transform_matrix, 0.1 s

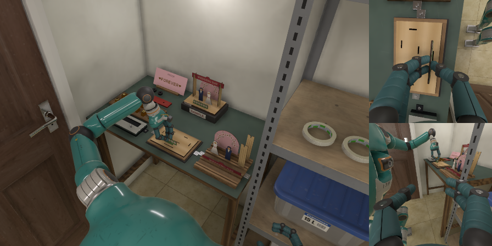R 299 -238 112, 26 96 -9, 97 -26 3, 60, tips 0 -39 145, 12 38 146, -12 38 146. L 515 310 66, 12 -33 -94, -99 -2 -11, 0, tips 0 6 144, 12 -7 146, -12 -7 146. Base. Camera -193 -252 951, 62 41 -66, 55 -83 0
right matrix: -0.007 0.965 0.262 0.299 0.099 -0.260 0.961 -0.238 0.995 0.032 -0.094 0.112; gripper: 0.060; thumb: 0.000 -0.039 0.145; index: 0.012 0.038 0.146; middle: -0.012 0.038 0.146
left matrix: -0.016 -0.993 0.115 0.515 -0.944 -0.023 -0.329 0.310 0.329 -0.114 -0.937 0.066; gripper: 0.000; thumb: 0.000 0.006 0.144; index: 0.012 -0.007 0.146; middle: -0.012 -0.007 0.146
base: 0.000 0.000 0.000

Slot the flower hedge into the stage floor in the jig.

right matrix: -0.007 0.965 0.262 0.299 0.099 -0.260 0.961 -0.238 0.995 0.032 -0.094 0.113; gripper: 0.061
left matrix: -0.018 -0.993 0.119 0.515 -0.945 -0.022 -0.326 0.310 0.326 -0.119 -0.938 0.064; thumb: 0.000 -0.022 0.125; index: 0.012 0.016 0.133; middle: -0.012 0.017 0.133
